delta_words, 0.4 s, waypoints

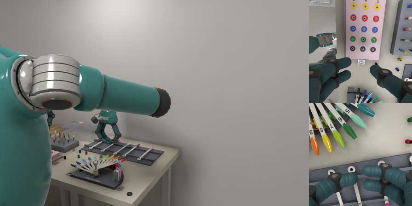R -188 409 971, 1 100 -3, -84 3 54, 7, tips 0 -13 130, 12 11 130, -12 11 130. L -439 331 915, -1 100 1, 42 0 91, 29, tips 0 24 146, 12 -22 147, -12 -22 147. Base. Camera 474, 0 23 97, 100 -1 0

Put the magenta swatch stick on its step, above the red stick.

R left 11 down 24 away 70 ccw 8 close 1t500500499i500500500m500500500 L right 0 tipaway 0t500501499i500500500m500500500
